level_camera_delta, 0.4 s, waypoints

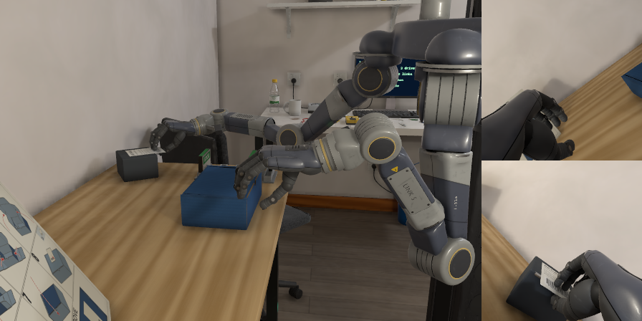R -272 361 1416, -63 73 -28, -66 -69 -30, 13, tips 15 33 124, 21 60 125, 4 62 125, -13 57 122, -28 59 109. L 22 286 769, -52 85 8, 84 53 -13, 30, tips 15 -24 124, 21 -69 126, 4 -70 126, -13 -70 121, -27 -72 109. Base. Camera 1238, 0 27 96, 100 1 0

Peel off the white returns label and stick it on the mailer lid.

R500500500500500500487t500506499i500496499m500499499r501497500l500498500 L500500500500500500499t500500500i500500499m500500499l500500500 B500500500
